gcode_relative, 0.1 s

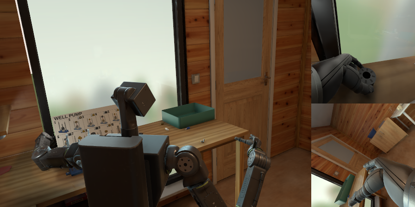R 399 -432 172, 75 65 12, 66 -74 -16, 81, tips 13 -10 103, 18 89 104, 3 90 105, -11 90 102, -24 88 86. L 520 668 23, 51 -52 -68, -72 -70 0, 33, tips 12 -7 105, 13 -69 105, 5 -37 62, -8 -34 55, -18 -33 50. Base. Camera -725 -345 656, 92 28 -26, 27 -96 -8

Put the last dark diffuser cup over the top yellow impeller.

T2 G91 G1 X0.0 Y0.0 Z0.0 A0.0 B0.0 C0.0 S17.0
T2 M100 (thumb) 0.1 -4.3 -1.0
T2 M100 (index) 0.0 3.2 -1.0
T2 M100 (middle) 0.0 0.0 -1.0
T2 M100 (little) 1.0 1.0 0.0
